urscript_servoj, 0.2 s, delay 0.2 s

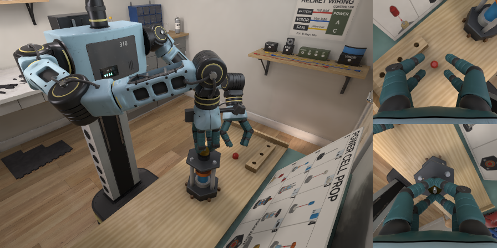R joints 83 9 -68 61 73 -104 88, 566 -52 182, 0 0 -100, 77 -64 0, 0, tips 18 -6 130, 19 5 130, -19 7 130, -19 -4 130. L joints 31 29 -26 99 49 -79 75, 571 144 77, 41 -40 -82, -71 -71 0, 38, tips 19 27 131, 19 -27 131, -19 -27 131, -19 27 131. Torso joints 691. Base. Camera 814 -416 553, -54 63 -56, 76 65 -1
servoj([1.4473, 0.1616, -1.1861, 1.0583, 1.2779, -1.8213, 1.5311]) # right
rq_move(255) # right
set_thumb([0.018, -0.006, 0.130]) # right
set_index([0.019, 0.005, 0.130]) # right
set_middle([-0.019, 0.007, 0.130]) # right
set_ring([-0.019, -0.004, 0.130]) # right
servoj([0.5376, 0.5042, -0.4536, 1.7235, 0.8595, -1.3792, 1.3158]) # left
rq_move(168) # left
set_thumb([0.019, 0.027, 0.131]) # left
set_index([0.019, -0.027, 0.131]) # left
set_middle([-0.019, -0.027, 0.131]) # left
set_ring([-0.019, 0.027, 0.131]) # left
set_torso([0.691])
set_base([0.000, 0.000, 0.0000])

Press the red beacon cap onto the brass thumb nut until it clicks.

servoj([1.4452, 0.1581, -1.1695, 1.0579, 1.2678, -1.8351, 1.9068]) # right
rq_move(245) # right
set_thumb([0.019, -0.014, 0.130]) # right
set_index([0.019, 0.013, 0.130]) # right
set_middle([-0.019, 0.013, 0.130]) # right
set_ring([-0.019, -0.013, 0.130]) # right
servoj([0.5382, 0.5048, -0.4530, 1.7255, 0.8601, -1.3810, 1.3171]) # left
rq_move(169) # left
set_thumb([0.019, 0.028, 0.131]) # left
set_ring([-0.019, 0.026, 0.131]) # left
